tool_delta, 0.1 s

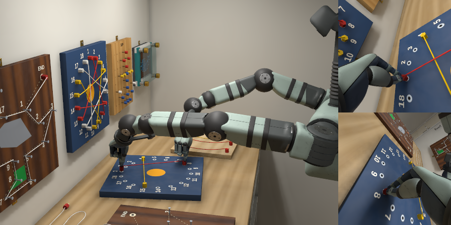R 53 614 1547, -3 100 -4, -42 -4 -91, 0, tips 11 34 105, 15 41 105, 5 37 59, -8 34 53. L -176 605 1488, -2 100 5, 51 5 -86, 0, tips 12 -35 105, 14 -44 106, 5 -37 59, -8 -34 53. Base. Camera 1482, 0 27 96, 100 1 0

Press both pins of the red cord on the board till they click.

R499499506500500500501t501506498i501495498m500500500r500500500 L499498505t501497499i501504499m500500500r500500500 B500500500
